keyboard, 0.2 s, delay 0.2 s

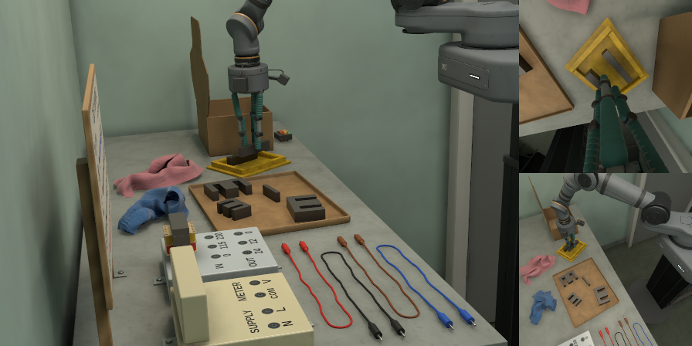R -41 471 1762, 1 100 0, -68 0 74, 25. Camera 537, -1 30 95, 100 5 0

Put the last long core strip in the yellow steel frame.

> f12 w1 x11
